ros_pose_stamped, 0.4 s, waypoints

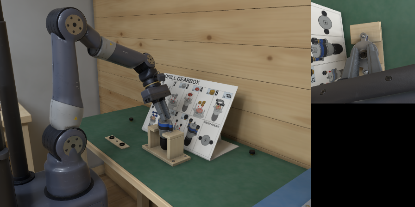R 427 -70 155, 9 -49 -87, -98 -17 0, 16. Base. Camera -193 -830 492, 58 77 -28, 80 -60 -1
pose: {position: {x: 0.4267, y: -0.0699, z: 0.1549}, orientation: {x: 0.740, y: -0.621, z: 0.199, w: 0.165}}
gripper: {position: 0.0163}
base: {forward: 0.0000, left: 0.0000, turn_left: 0.000}

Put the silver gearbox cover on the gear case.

pose: {position: {x: 0.4270, y: -0.0695, z: 0.1546}, orientation: {x: 0.740, y: -0.621, z: 0.198, w: 0.166}}
gripper: {position: 0.0316}
